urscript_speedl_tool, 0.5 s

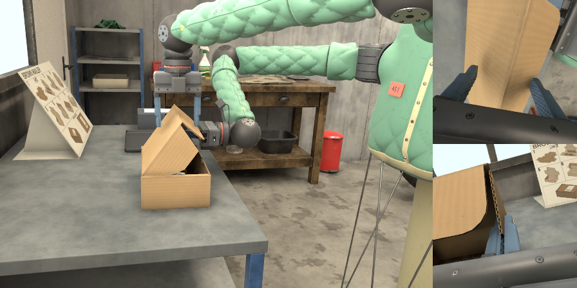R -110 266 1012, -98 -2 -18, -18 1 98, 2. L -88 209 910, 1 100 0, 98 -1 17, 82. Base. Camera 1248, 1 28 96, 100 -4 0

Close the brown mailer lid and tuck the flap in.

speedl(in_tool([-0.001, 0.001, -0.042, 0.00, 0.00, 0.00]), a=5) # right
rq_move(215) # right
speedl(in_tool([0.001, -0.021, 0.036, -0.33, 0.00, 0.00]), a=5) # left
rq_move(65) # left
set_base([0.000, 0.000, 0.000])
